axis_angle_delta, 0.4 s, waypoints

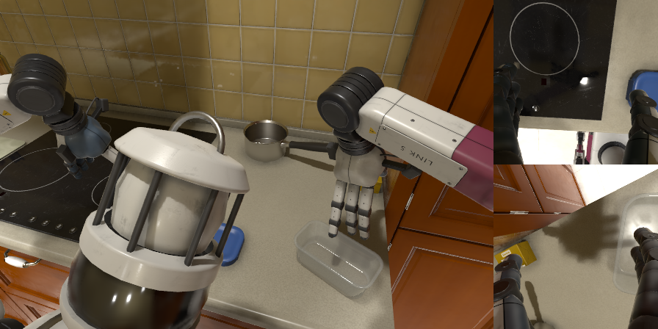R 634 -244 1034, 20 -31 -93, -90 32 -30, 126, tips 0 -76 145, 23 74 147, 0 74 147, -23 100 132. L 559 290 1041, 30 0 -95, 0 -100 0, 126, tips 0 76 145, 23 -74 147, 0 -74 147, -23 -74 147. Camera 166 -148 1436, 76 24 -60, 29 -96 -2

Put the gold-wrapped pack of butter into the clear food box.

right position: 1.6 0.1 -0.4; rotation: 0.31 -0.91 -0.28 0.3; gripper: 12.3; thumb: 0.0 0.5 0.0; index: 0.0 -0.5 0.0; middle: 0.0 -0.5 0.0; ring: 0.0 0.2 -0.2
left position: 0.0 0.0 -0.1; rotation: -0.41 0.90 -0.13 0.3
